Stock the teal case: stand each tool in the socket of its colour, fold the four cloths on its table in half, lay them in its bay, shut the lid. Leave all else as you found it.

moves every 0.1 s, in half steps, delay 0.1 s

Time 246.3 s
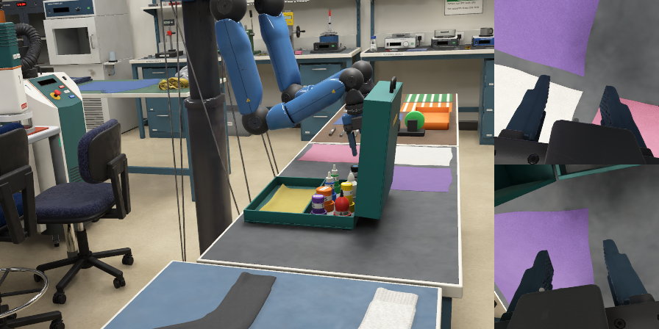C516 R587624679515599494407516532056e504592695 L603624725515599495407516533056e539589780

R573536476506502512500 L574536474504502512500
R572534475505502511500 L574536474504502512500
R567536474503502510500 L572536475505502511500
R563536476503502510500 L569536475503502510500
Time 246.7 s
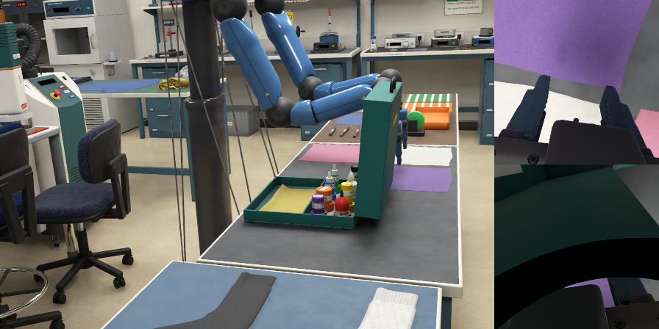C516 R603632673505600498406506534056e522585690 L619632719505600499406505534056e555580770

R558538480503502510500 L560538476501502508500
R541544487501500506500 L542542485501500506500
R522548493500500503500 L523546492
R508544496 L508542496500500500500
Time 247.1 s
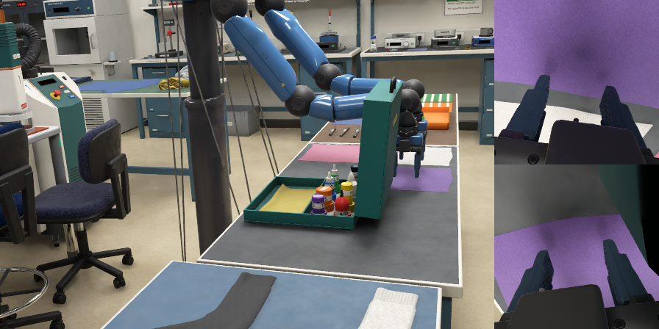C516 R612642670499600500406499535056e535577687 L629642716500600500406500535056e566570763

R502534497 L501534498
R500524500 L501524498
R500516500 L501516498
R500508500 L503508500
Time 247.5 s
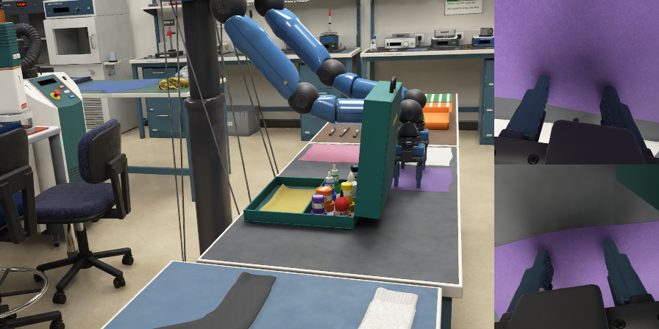C516 R613648669500600500406500535056e536576686 L630648715500600500406500535056e569567761

R500502500
L499502502
hold
hold
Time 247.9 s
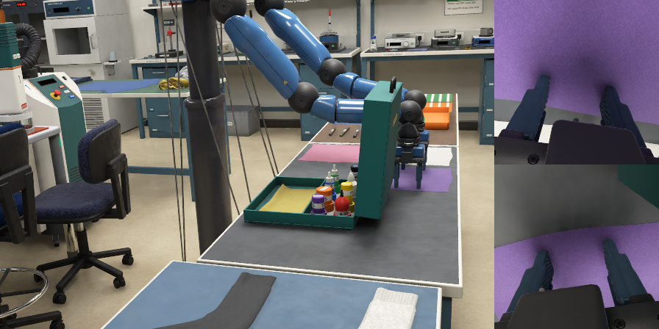C516 R613648669500600500406500535056e536576686 L630648715500600500406500535056e569567761

R500502500500500500497 L500502500500500500497
hold
hold
R500502500500500500497 L500502500500500500497
hold
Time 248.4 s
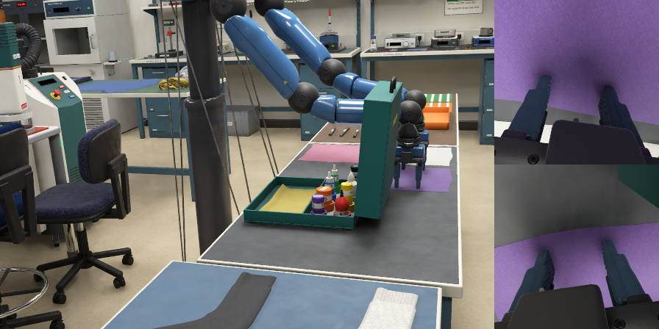C516 R613648669500600500406500535051e536576686 L630648715500600500406500535051e569567761

R500502500500500500497 L500502500500500500497
hold
R500502500500500500497 L500502500500500500497
hold
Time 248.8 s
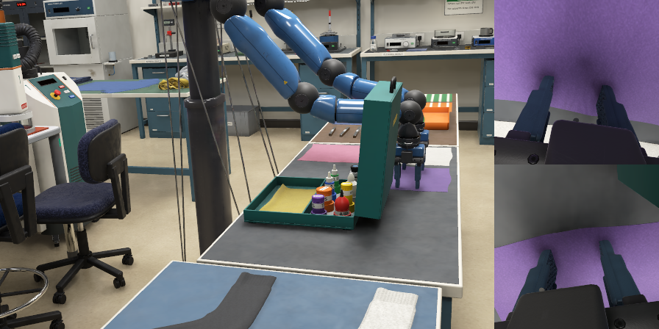C516 R613648669500600500406500535046e536576686 L630648715500600500406500535046e569567761

R500502500500500500497 L500502500500500500497
hold
R500502500500500500497 L500502500500500500497
hold
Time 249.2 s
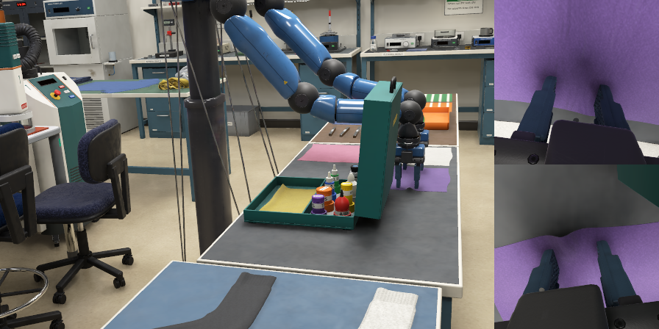C516 R613648669500600500406500535041e536576686 L630648715500600500406500535041e568567761

R500502500500500500497 L500502500500500500497
hold
R500502500500500500497 L500502500500500500497
hold
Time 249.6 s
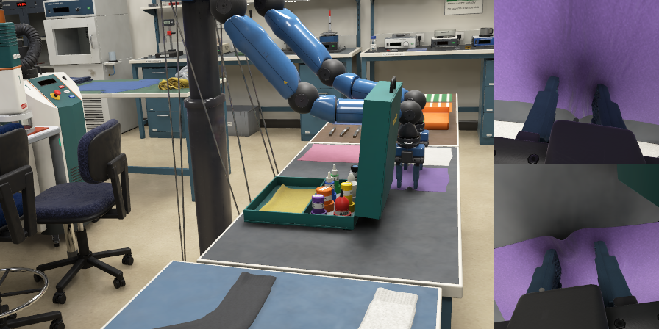C516 R613648669500600500406500535036e536576686 L630648715500600500406500535036e568568761

R500502500500500500497 L500502500500500500497
hold
R500502500500500500497 L502502501500500500497
hold
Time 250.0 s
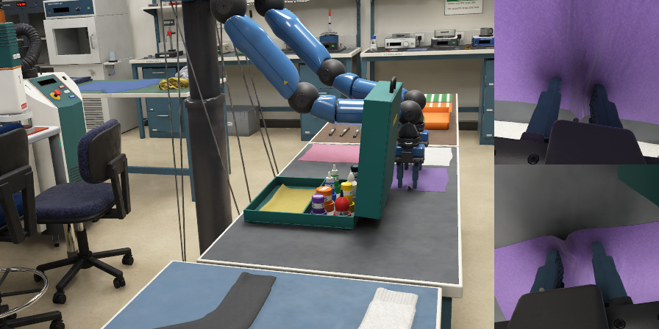C516 R613648669500600500406500535031e536576686 L630648715500600500406500535031e568568761

R500502500500500500497 L500502500500500500497
hold
R500502500500500500497 L500502500500500500497
hold
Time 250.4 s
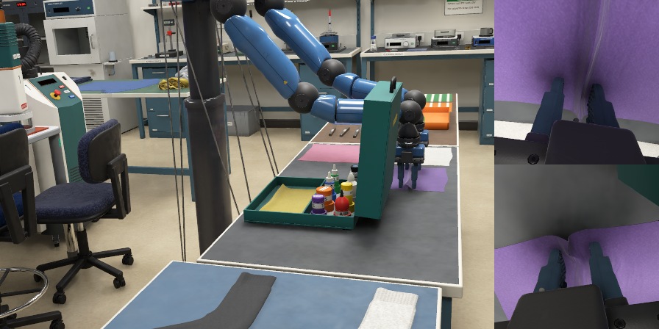C516 R613648669500600500406500535026e536576686 L630648715500600500406500535026e568568761

R500502500500500500497 L500502500500500500497
hold
R500502500500500500497 L501502498500502500497
hold
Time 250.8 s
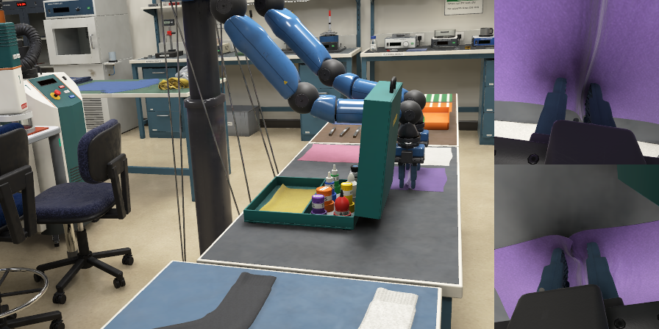C516 R613648669500600499406500535021e536576687 L630648715500600500406500535021e568567761

R500502500500500500497 L500500500500500500497
hold
R498502499500500500497 L503502500500500500497
hold
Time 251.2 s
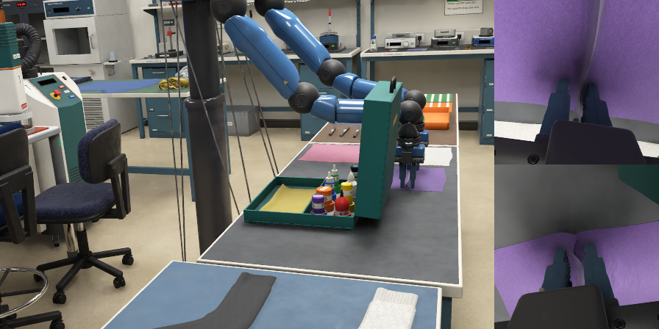C516 R613648669500600499406500535016e536576687 L630648715500600500406500535015e569567761

R500502500500500500497 L500500500500500500497
hold
R500502500500500500497 L500502500500500500497
hold
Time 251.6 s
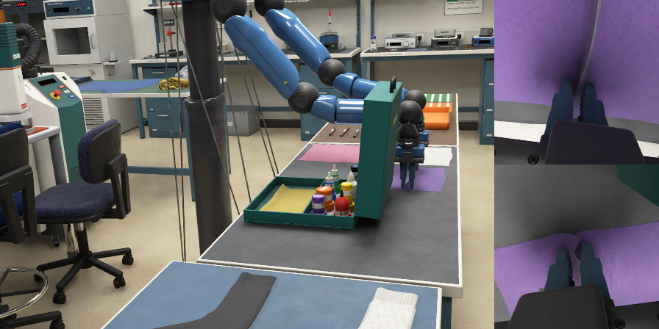C516 R613648669500600499406500535011e536576687 L630648715500600500406500535009e568567761

R500502500500500500497 L500502500500500500497
hold
R500502500500500500497 L503502500500500500497
hold
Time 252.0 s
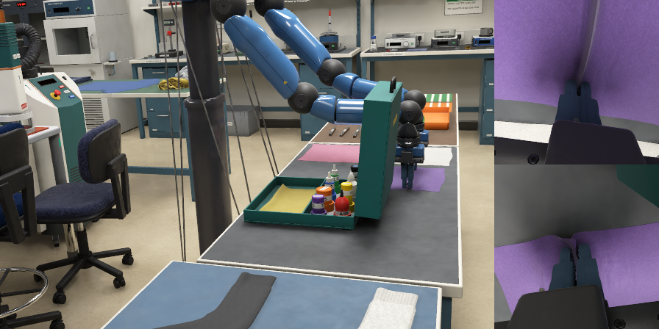C516 R613648669500600499406500535005e536576687 L630648715500600500406500535002e569567761

hold
L503502500500500500507
hold
R500502500502500501507
hold
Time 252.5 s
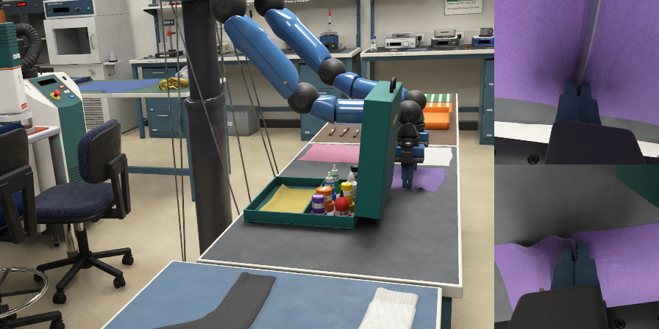C516 R613648669500600500406500535005e536576686 L630648715500600500406499535002e569567761

R501502498500500500500
hold
hold
hold
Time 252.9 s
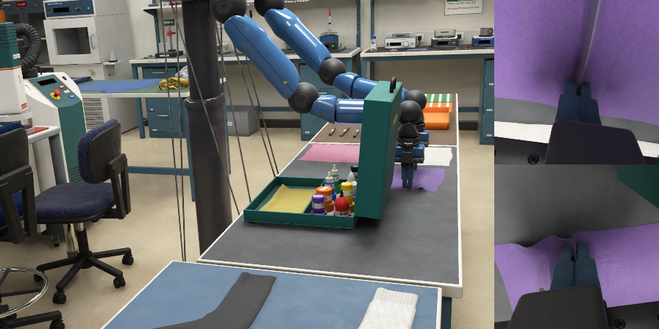C516 R613648669500600500406500535005e536576686 L630648715500600500406500535002e569567761

hold
R500496500501500498492 L502494501500500497492
R500486500500500497500 L502484501498500496500
R500476500498500496500 L499474502498500496500
R499468502498500496500 L496466502499500494500
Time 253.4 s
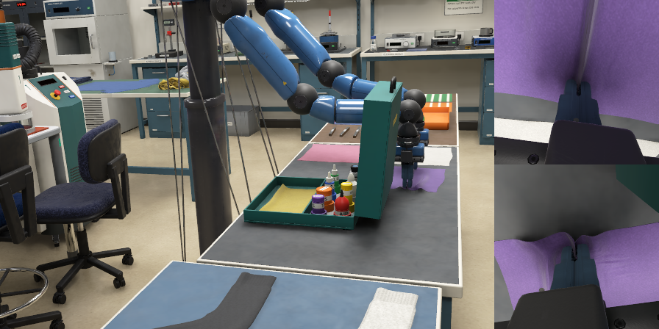C516 R613646669501600500406501535002e534578687 L630646715502600499406502535002e566570763

R497460500499500494500 L496460502497500493500
R496452502497500493500 L496454502497498493500
R492446504497500490500 L492446504499498492500
R487442505495498489500 L484442508498500489500
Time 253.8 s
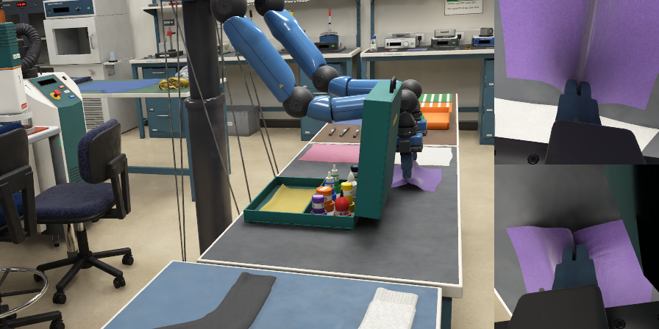C516 R612637670506600498406507535002e529581688 L629637716507600497406507534002e561575766

R475444512495498489500 L472442512496500488500
R464446516495500487500 L461446517495498487500
R455450519495500487500 L453450521495498487500
R449454520495498487500 L448454522495500487500
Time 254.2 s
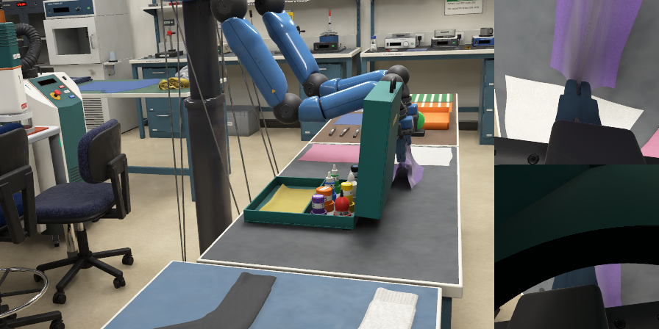C516 R606624673517598495407517534002e519587691 L623624719517598494407518533002e551583773

R449456520495498487500 L448458522495500487500
R449458520495500487500 L449460520498498486500
R452460520495500487500 L449460520496498488500
R453462518496498488500 L452462520496498488500
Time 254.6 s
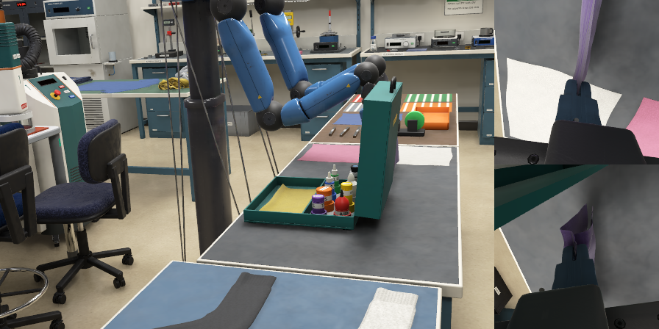C516 R595615677527596491410529532002e506591695 L611614724527596491410529532002e539589780

R457464516495498489500 L456466518496500488500
R462468515497500490500 L461468517497500490500
R469474513497500493500 L468474514497498493500
R476478510497500493500 L473480510497498493500
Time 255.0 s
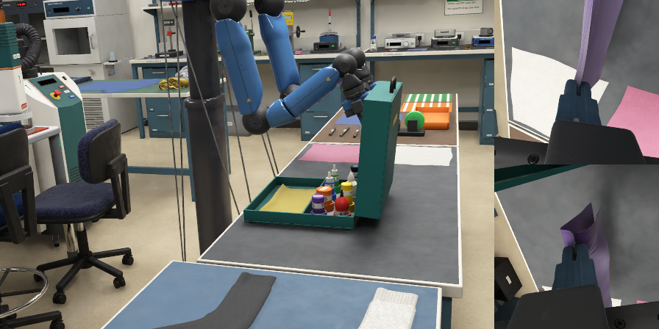C516 R586607681535593489412537530002e497593696 L602607728535593488412537530002e532592785

R481482506497500493500 L480484508499500494500
R487486505 L485488507501500496500
R492494504498500499500 L492492504500500497500
hold
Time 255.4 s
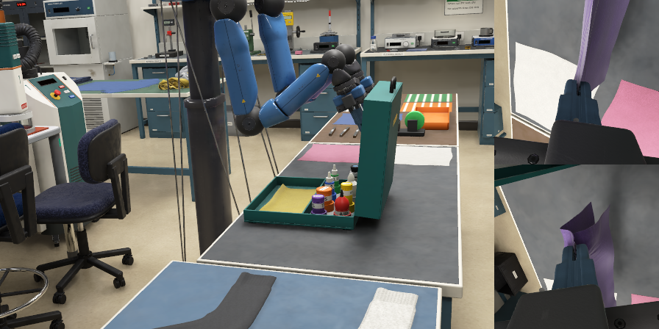C516 R582603683538591487413540529002e493594697 L598603729539591487414541529002e529593787

hold
hold
hold
hold
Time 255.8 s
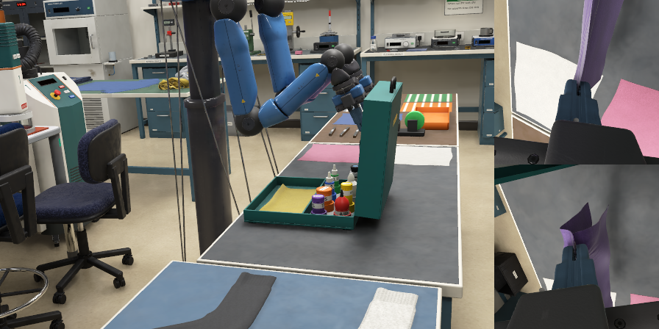C516 R582603683538591487413541529002e493594697 L598603729539591487414541529002e529593787

hold
hold
hold
hold
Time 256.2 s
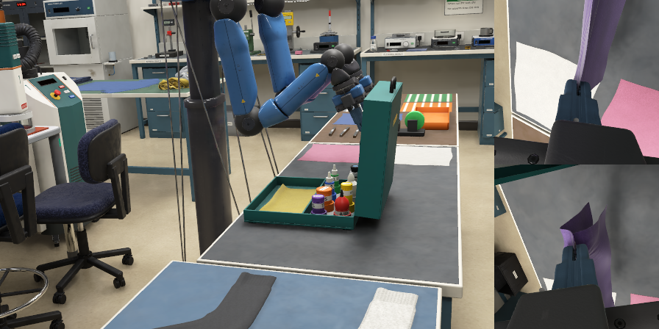C516 R582603683538591487413541529002e493594697 L598603729539591487414541529002e529593787

hold
hold
hold
hold
B495498500
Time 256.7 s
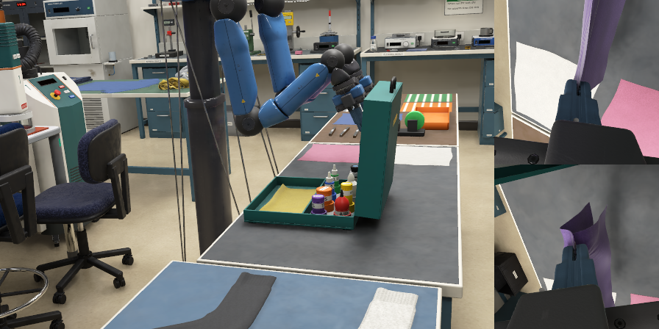C516 R582603683538591487413541529002e493594697 L598603729539591487414541529002e529593787

B485494500
B472488501
B461483501
B454480500
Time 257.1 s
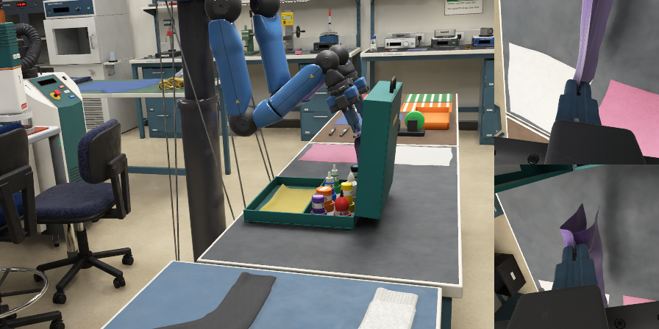C516 R572604682538592487413540529002e482594696 L587604729538591487413540529002e518593786

B453480500
B457482501
B465486501
B478491500
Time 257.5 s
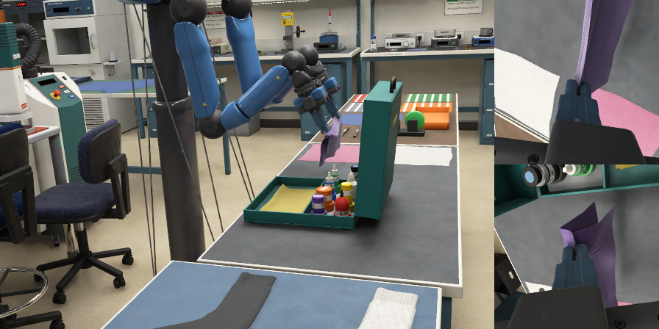C516 R548603681539591487414541529002e461594695 L564603727540591487414542529002e496593785

B491496500
B500495500
B501488500
B499477500
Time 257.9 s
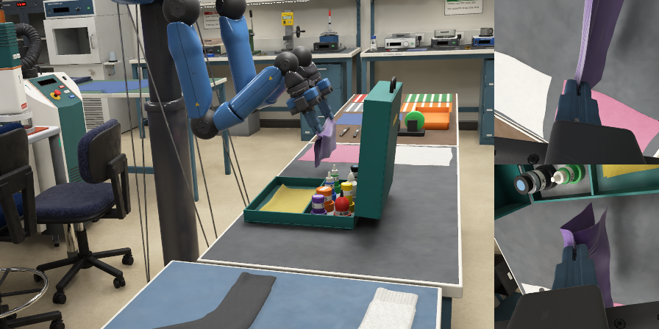C516 R547603679538591487413540529002e458594692 L563604726539591486413541529002e494593782

B496467500
B495459499
B494454499
B494451500
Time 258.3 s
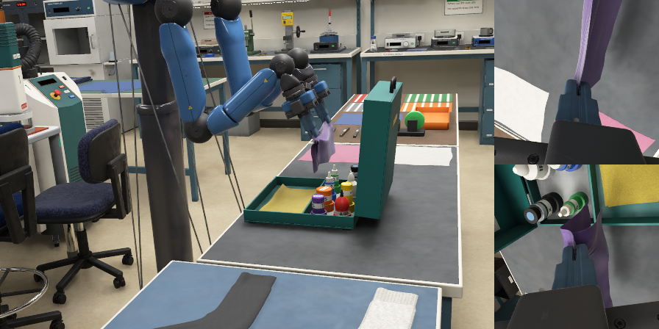C516 R539603663539591487413541529002e451594677 L555603709539591487414541529002e487593767

B495450500
B496451500
B496454500
B496459500
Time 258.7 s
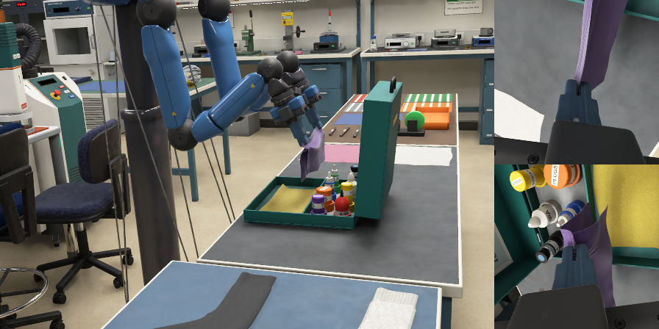C516 R531604643538591487413540529002e442594657 L546603689539591487414541529002e478593747

B496465499
B497473499
B498482500
B500492500
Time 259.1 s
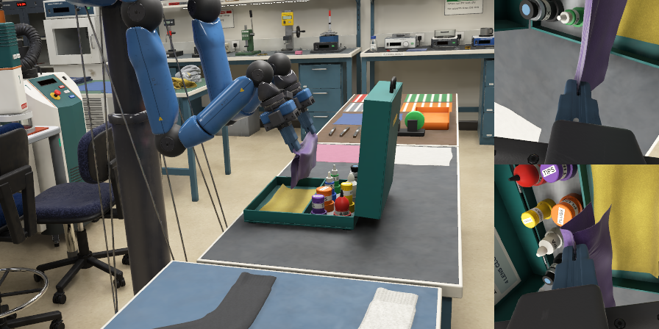C516 R525603630539591488414541529002e436594645 L540603677539591487414541529002e472593735

hold
hold
hold
hold
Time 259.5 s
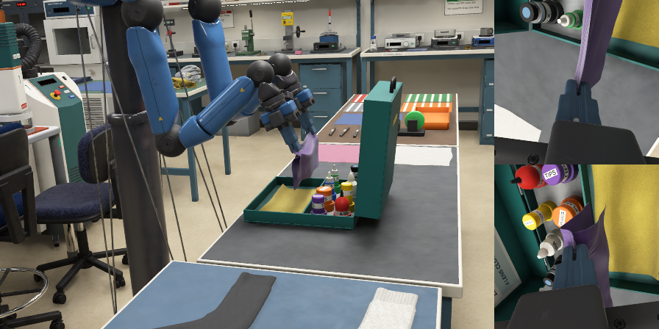C516 R526603631538591487413540529002e436594645 L541603678539591486414541529002e473593735

hold
hold
hold
hold
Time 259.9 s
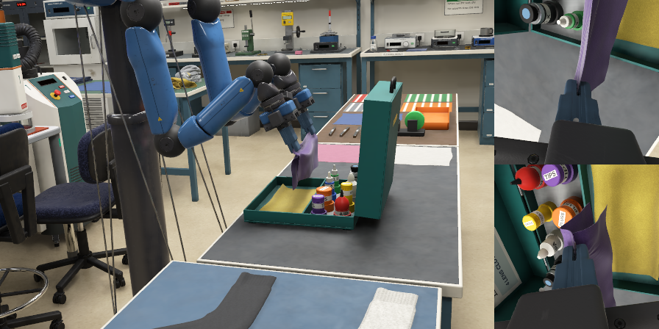C516 R525603630538591487413541529002e436594645 L541603677539591487414541529002e472593735

hold
hold
hold
hold
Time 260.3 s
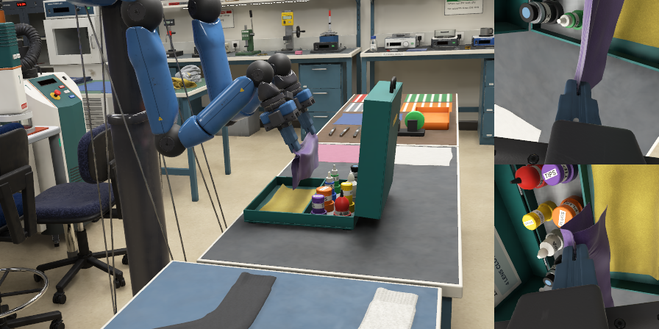C516 R525603631538591487413541529002e436594645 L541603677539591487414541529002e472593735

hold
hold
hold
R496500488 L496500488
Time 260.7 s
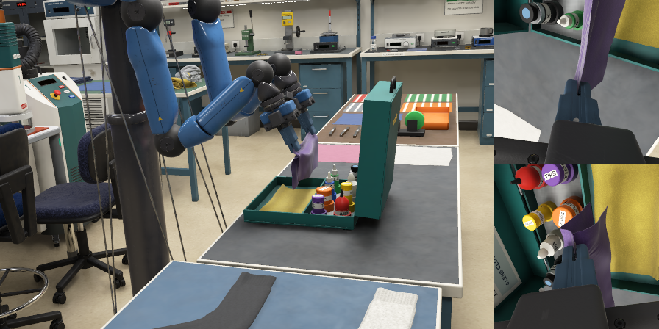C516 R525603631538591487413541529002e436594645 L541603677539591487414541529002e472593735

R491500474 L492500473
R488498462 L489498460
R487500452 L487500452
R488512448 L488512448502500501500
